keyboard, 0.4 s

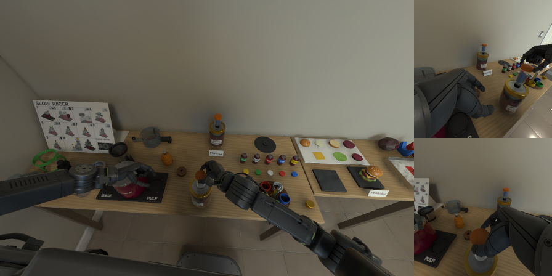R -21 511 269, -66 74 9, 14 0 99, 23, tips 12 14 104, 13 61 105, 5 38 53, -9 36 47, -18 35 43. L -217 537 262, 71 67 -23, -30 0 -95, 20, tips 12 -17 104, 13 -62 106, 5 -37 62, -8 -34 55, -18 -33 50. Camera 749, 0 75 66, 100 0 0

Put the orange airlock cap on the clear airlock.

R> a1 f7 x15
